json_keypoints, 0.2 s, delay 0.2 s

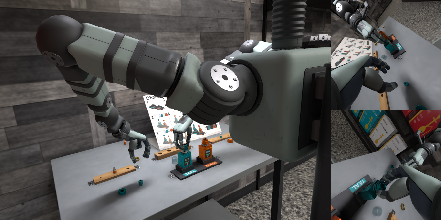R 401 62 112, -1 1 -100, -18 98 1, 19, tips 12 22 104, 20 52 106, 5 54 105, -8 36 47. L 410 246 116, -1 -1 -100, -26 97 -1, 35, tips 12 -15 104, 20 -64 106, 5 -63 105, -8 -34 55. Base. Camera -240 497 451, 85 -48 -24, -50 -86 -7
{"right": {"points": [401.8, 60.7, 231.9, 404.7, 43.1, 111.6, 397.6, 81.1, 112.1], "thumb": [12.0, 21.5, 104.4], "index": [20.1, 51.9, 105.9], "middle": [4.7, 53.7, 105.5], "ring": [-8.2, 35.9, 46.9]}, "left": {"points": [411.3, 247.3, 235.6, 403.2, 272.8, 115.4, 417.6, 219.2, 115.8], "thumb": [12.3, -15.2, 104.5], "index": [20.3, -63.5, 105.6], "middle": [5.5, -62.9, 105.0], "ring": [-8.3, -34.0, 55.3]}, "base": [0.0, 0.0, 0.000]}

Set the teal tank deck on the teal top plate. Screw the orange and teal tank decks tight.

{"right": {"points": [403.2, 61.9, 225.2, 403.8, 50.9, 105.1, 399.4, 74.6, 105.3], "thumb": [12.7, 33.5, 101.4], "index": [19.3, 45.0, 103.3], "middle": [5.3, 46.7, 102.7], "ring": [-8.2, 35.9, 46.8]}, "left": {"points": [411.3, 247.5, 235.5, 403.2, 273.1, 115.3, 417.5, 219.4, 115.7], "thumb": [12.2, -15.2, 104.5], "index": [20.3, -63.2, 105.6], "ring": [-8.3, -33.7, 55.1]}, "base": [0.1, 0.0, 0.000]}
